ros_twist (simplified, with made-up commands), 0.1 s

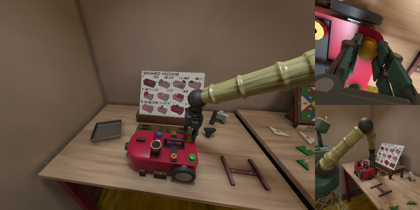R 615 4 155, 0 0 -100, 21 -98 0, 29. Base. Camera 135 29 624, 81 28 -52, 33 -94 0

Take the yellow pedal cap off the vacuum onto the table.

twist: {linear: {x: -0.001, y: -0.002, z: 0.028}, angular: {x: 0.00, y: 0.00, z: 0.00}}
gripper: {position: 0.019}
cmd_vel: {linear: {x: 0.000, y: 0.000}, angular: {z: 0.00}}
